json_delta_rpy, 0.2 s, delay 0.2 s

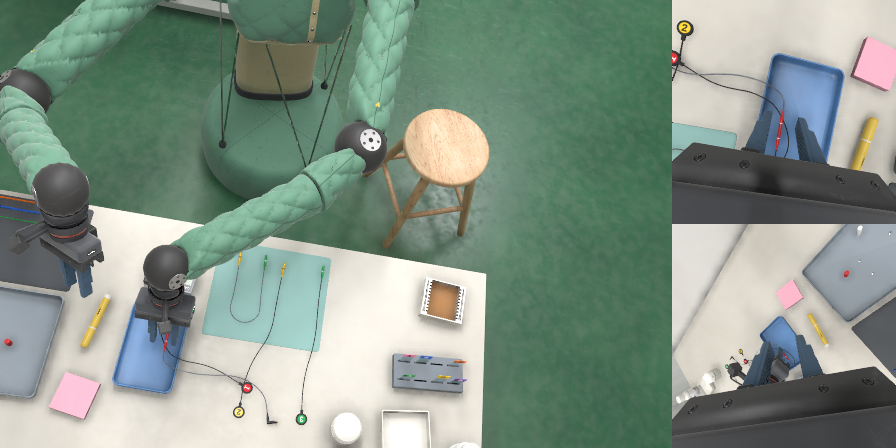R 927 -452 267, 48 -1 -87, -60 -73 -32, 33. L 977 -317 58, 41 -9 -91, -22 -98 0, 34. Camera 1339 -192 1465, -40 17 -90, 8 99 15

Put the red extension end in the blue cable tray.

{"right": {"position": {"x": -0.1, "y": -0.3, "z": 0.0}}, "left": {"position": {"x": -17.5, "y": 10.3, "z": 32.4}, "rotation": {"roll": 0.0, "pitch": -0.2, "yaw": 0.0}, "grip": 0.42}}
